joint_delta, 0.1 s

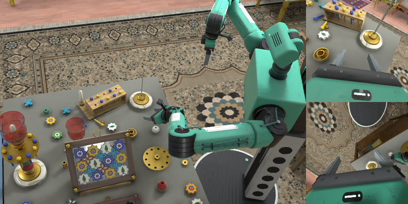R joints 110 59 -79 136 -62 101 -99, 355 -229 1127, 0 1 -100, 0 100 1, 110. L joints 100 27 -129 117 12 -44 -76, 594 21 884, 66 -45 -60, -57 -82 0, 70. Torso joints 610. Base. Camera 503 1182 2298, 5 -66 -75, -99 -15 7

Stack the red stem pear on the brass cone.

R501499500499501501500500 L495617490527435618422500 T498 B500500500
